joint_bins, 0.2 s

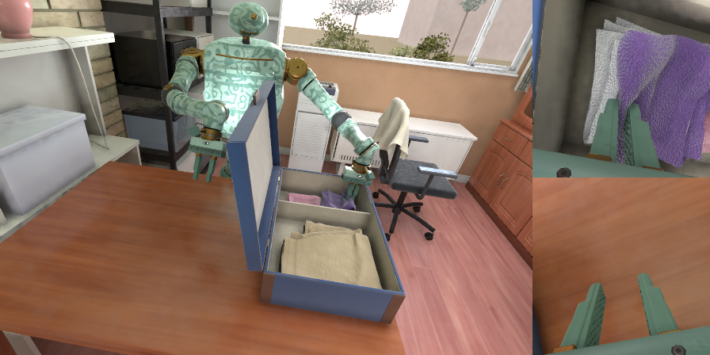R joints 79 5 -69 59 67 -97 -88, 677 -67 225, 52 -11 -85, -23 -97 -1, 34. L joints 37 48 -19 70 88 -105 -155, 504 487 81, 12 -8 -99, -9 -99 7, 8. Torso joints 360. Base. Camera 1436 118 709, -85 2 -52, -3 100 9

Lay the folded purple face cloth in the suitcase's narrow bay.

128 128 128 128 128 128 128 78 127 129 129 129 127 129 128 16 128 128 128 128
